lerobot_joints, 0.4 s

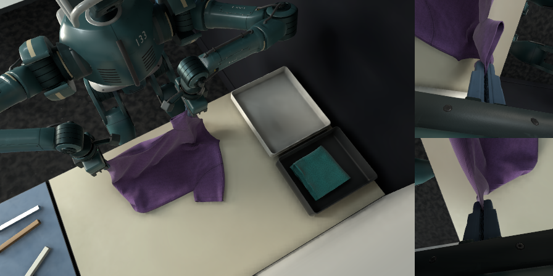R joints 127 58 -119 132 -73 76 -24, 332 -198 942, 2 7 -100, 100 4 3, 3. L joints 108 41 -88 125 113 -89 -4, 316 104 985, -7 -9 -99, -100 -1 7, 3. Torso joints 317. Base. Camera 747 -44 1807, -36 17 -92, 47 88 -2
{"right_j1.pos": 127.4, "right_j2.pos": 57.5, "right_j3.pos": -118.8, "right_j4.pos": 132.3, "right_j5.pos": -73.0, "right_j6.pos": 76.1, "right_j7.pos": -23.9, "right_grip.pos": 2, "left_j1.pos": 107.6, "left_j2.pos": 41.2, "left_j3.pos": -87.9, "left_j4.pos": 125.1, "left_j5.pos": 113.4, "left_j6.pos": -88.9, "left_j7.pos": -4.4, "left_grip.pos": 2, "t1.pos": 317.0, "forward.pos": 0.0, "left.pos": 0.0, "turn_left.pos": 0.0}

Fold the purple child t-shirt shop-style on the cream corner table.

{"right_j1.pos": 127.2, "right_j2.pos": 51.0, "right_j3.pos": -118.3, "right_j4.pos": 122.7, "right_j5.pos": -71.8, "right_j6.pos": 75.1, "right_j7.pos": -27.7, "right_grip.pos": 0, "left_j1.pos": 108.5, "left_j2.pos": 42.0, "left_j3.pos": -87.4, "left_j4.pos": 118.5, "left_j5.pos": 110.8, "left_j6.pos": -90.5, "left_j7.pos": -10.4, "left_grip.pos": 0, "t1.pos": 316.2, "forward.pos": -0.1, "left.pos": 0.0, "turn_left.pos": 0.0}
